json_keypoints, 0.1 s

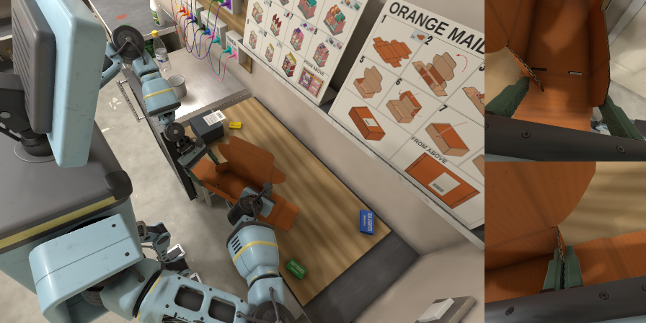R 503 -217 921, 74 23 -64, 30 -96 0, 2. L 376 -12 923, 19 -67 -71, -97 -25 -2, 98. Base. Camera 194 -477 1713, 34 45 -83, 79 -61 -1
{"right": {"points": [414.7, -243.9, 997.3, 500.1, -206.3, 921.0, 506.6, -227.4, 921.1]}, "left": {"points": [353.5, 68.9, 1009.1, 318.8, -26.8, 922.4, 433.1, 2.8, 924.3]}, "base": [0.0, 0.0, 0.000]}

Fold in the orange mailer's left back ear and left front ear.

{"right": {"points": [416.1, -245.2, 991.7, 502.8, -209.5, 916.1, 508.5, -228.6, 916.3]}, "left": {"points": [363.4, 67.2, 1008.6, 344.8, -27.6, 922.3, 437.8, 3.0, 924.1]}, "base": [0.1, -0.2, 0.000]}
